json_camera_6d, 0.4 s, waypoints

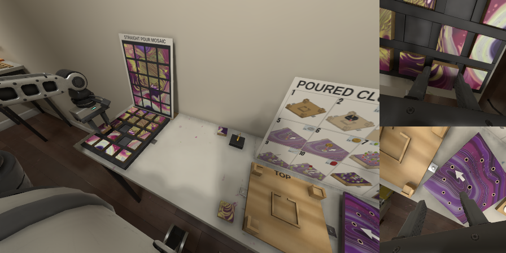R 402 208 219, 0 72 70, 95 -22 23, 58. L -378 2 551, 0 72 69, -43 63 -65, 41. Base. Head 25 44. Camera 433, 0 -72 -69
{"right": {"position": [0.402, 0.208, 0.219], "rotation": [-0.323, -0.659, 0.680, 0.946, -0.222, 0.234], "gripper": 0.058}, "left": {"position": [-0.378, 0.002, 0.551], "rotation": [0.905, 0.294, -0.307, -0.425, 0.628, -0.652], "gripper": 0.041}, "base": [0.000, 0.000, 0.000], "head": [0.436, 0.767]}

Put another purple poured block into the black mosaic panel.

{"right": {"position": [0.402, 0.208, 0.219], "rotation": [-0.323, -0.657, 0.681, 0.946, -0.222, 0.235], "gripper": 0.058}, "left": {"position": [-0.381, 0.005, 0.554], "rotation": [0.901, 0.299, -0.313, -0.433, 0.625, -0.650], "gripper": 0.031}, "base": [0.000, 0.000, 0.000], "head": [0.434, 0.767]}
